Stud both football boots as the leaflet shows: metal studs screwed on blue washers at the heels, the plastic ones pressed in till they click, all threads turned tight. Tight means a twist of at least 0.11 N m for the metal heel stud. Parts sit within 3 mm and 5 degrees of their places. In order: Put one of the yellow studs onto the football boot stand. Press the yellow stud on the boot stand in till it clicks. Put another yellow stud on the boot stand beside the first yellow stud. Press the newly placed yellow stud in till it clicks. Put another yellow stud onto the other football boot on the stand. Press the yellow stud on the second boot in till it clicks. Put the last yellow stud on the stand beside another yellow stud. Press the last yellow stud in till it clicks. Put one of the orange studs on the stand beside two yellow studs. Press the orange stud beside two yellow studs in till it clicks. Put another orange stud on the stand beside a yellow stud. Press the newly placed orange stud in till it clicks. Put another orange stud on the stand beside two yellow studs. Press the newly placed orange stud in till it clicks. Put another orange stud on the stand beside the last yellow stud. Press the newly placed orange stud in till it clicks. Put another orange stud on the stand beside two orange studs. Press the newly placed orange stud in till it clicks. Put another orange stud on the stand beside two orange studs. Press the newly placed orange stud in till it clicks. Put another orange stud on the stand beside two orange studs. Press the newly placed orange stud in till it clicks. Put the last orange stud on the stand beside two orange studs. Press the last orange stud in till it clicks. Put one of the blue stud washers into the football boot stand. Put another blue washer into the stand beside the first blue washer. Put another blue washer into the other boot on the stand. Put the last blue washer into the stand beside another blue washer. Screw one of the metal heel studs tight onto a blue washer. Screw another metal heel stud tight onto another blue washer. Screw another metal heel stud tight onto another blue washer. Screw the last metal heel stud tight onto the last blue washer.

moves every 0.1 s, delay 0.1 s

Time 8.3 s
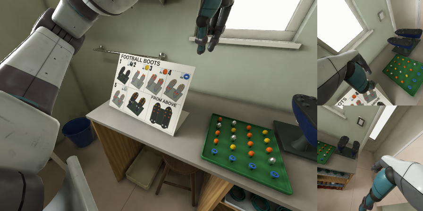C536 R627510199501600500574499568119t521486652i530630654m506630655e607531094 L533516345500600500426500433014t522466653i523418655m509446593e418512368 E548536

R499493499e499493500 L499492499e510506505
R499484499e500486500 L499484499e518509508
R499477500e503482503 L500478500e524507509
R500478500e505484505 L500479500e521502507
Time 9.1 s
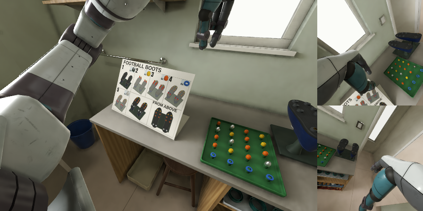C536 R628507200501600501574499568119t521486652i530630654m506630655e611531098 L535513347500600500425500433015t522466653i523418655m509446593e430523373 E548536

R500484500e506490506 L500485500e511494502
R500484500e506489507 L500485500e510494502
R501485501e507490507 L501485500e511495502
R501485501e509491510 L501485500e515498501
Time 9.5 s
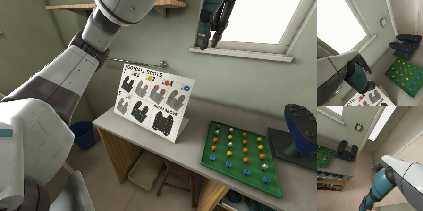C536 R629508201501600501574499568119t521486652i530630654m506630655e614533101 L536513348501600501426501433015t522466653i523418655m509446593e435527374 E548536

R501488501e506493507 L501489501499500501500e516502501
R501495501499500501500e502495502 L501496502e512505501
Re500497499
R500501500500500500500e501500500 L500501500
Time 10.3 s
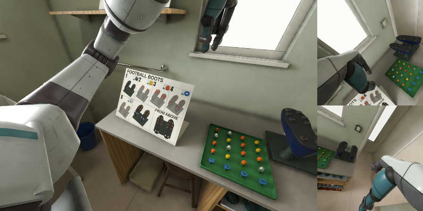C536 R631510203501600500574499568119t521486652i530630654m506630655e617537105 L537515349500600500426500433015t522466653i523418655m509446593e442535376 E548536

B501495503
B502491505
B503487507
B504484508
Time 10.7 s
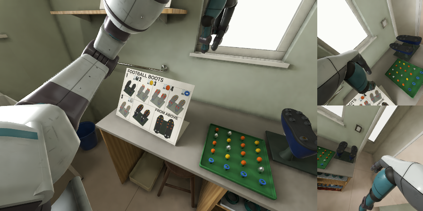C536 R631510203501600500574499568119t521486652i530630654m506630655e617537104 L537516349500600500426500433015t522466653i523418655m509446593e442535376 E548536

B505481510
B505478512
B506475514
B506472515
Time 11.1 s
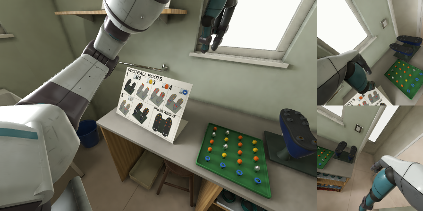C536 R631510203501600500574499568119t521486652i530630654m506630655e618537104 L537516349500600500426500433015t522466653i523418655m509446593e442535375 E548536

B507470516
L501500499 B507467517
B508465518
B509464520
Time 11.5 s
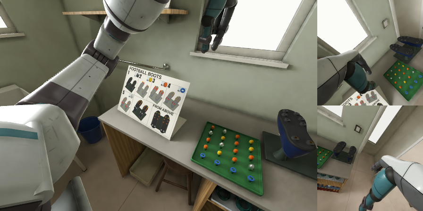C536 R631510203501600500574499568119t521486652i530630654m506630655e617537105 L537516349500600500426500433015t522466653i523418655m509446593e442535376 E548536

B509463521
B509461521
B510460521
B510459522
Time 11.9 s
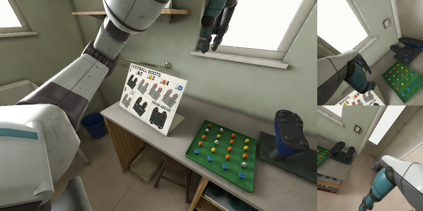C536 R631510203501600500574499568119t521486652i530630654m506630655e617537104 L537516349500600500426500433015t522466653i523418655m509446593e442535376 E548536

B510459522
B510459522
B510460522
B509460522
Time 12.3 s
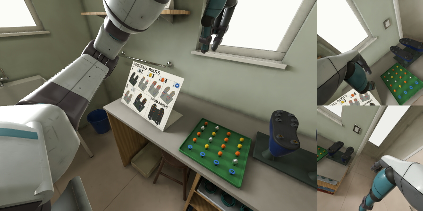C536 R631510203501600500574499568119t521486652i530630654m506630655e617537105 L537516349500600500426500433015t522466653i523418655m509446593e442535376 E548536

B509461521
B509462520
B509464519
B508465519
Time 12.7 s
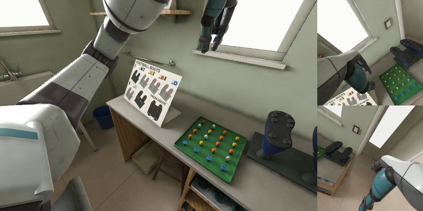C536 R631510203501600500574499568119t521486652i530630654m506630655e617537105 L537515349500600500426500433015t522466653i523418655m509446593e442535376 E548536

B508467518
B507470516
B506472515
B506475514
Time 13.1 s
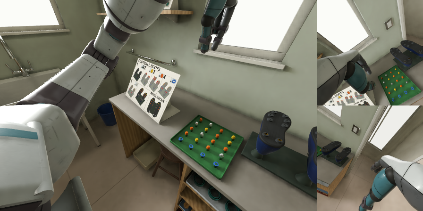C536 R631510203501600500574499568119t521486652i530630654m506630655e617537105 L537515349500600500426500433015t522466653i523418655m509446593e441535376 E548536

B505478512
B504481510
B504484509
B503487507
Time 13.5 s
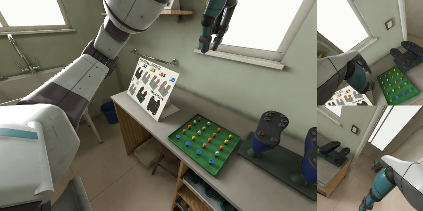C536 R631510203500600500574499568119t521486652i530630654m506630655e618537105 L537516349500600500426500433015t522466653i523418655m509446593e442535376 E548536

B502490505
B501494503
hold
hold
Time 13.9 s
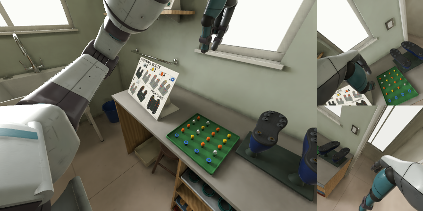C536 R631510203500600500574499568119t521486652i530630654m506630655e617537105 L537516349500600500426500433015t522466653i523418655m509446593e441535376 E548536

hold
E492500
E469500
E435500
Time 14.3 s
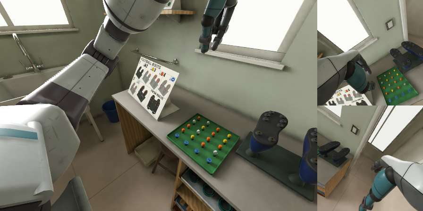C536 R631510203501600500574499568119t521486652i530630654m506630655e617537104 L537516349500600500426500433015t522466653i523418655m509446593e442535376 E548536

E401500
E378500
E372500
E384500
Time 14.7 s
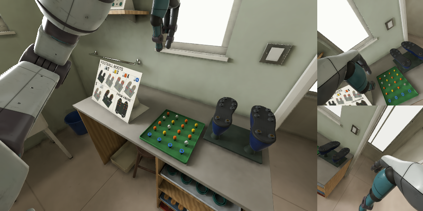C536 R633510239500600501553499585119t521486652i530630654m506630655e646537140 L504516355500600500446500416015t522466653i523418655m509446593e404535355 E532536

E413500
hold
hold
hold
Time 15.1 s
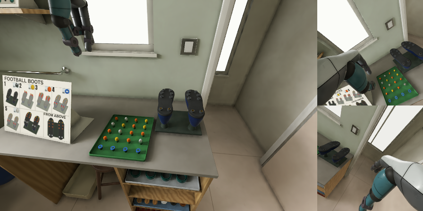C536 R614510300500600501507499600119t521486652i530630654m506630655e671537219 L445516342500600500492500400015t522466653i523418655m509446593e357535296 E505536

hold
hold
hold
hold
L500493500e498490497
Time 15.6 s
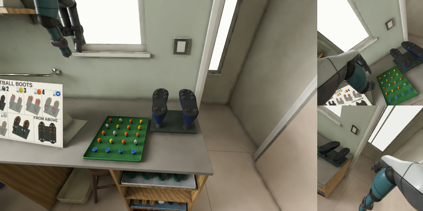C536 R612510303500600501504499600119t521486652i530630654m506630655e671537223 L442516340500600500494500400015t522466653i523418655m509446593e355535292 E503536

L501486501e498481496
L503484504500501500500e498477494
Re500500500 L507491509500502500500e499481496
L510506517500505500500e495487492
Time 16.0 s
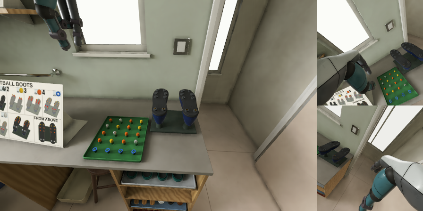C536 R612510303500600501505499600119t521486652i530630654m506630655e671537223 L443511342500600500494500400015t522466653i523418655m509446593e355529291 E503536

L514524523500508500500e492493489
L516536527501511499500e492504491
L517543529501514499500e496517499
L518546530501517499500e499525503
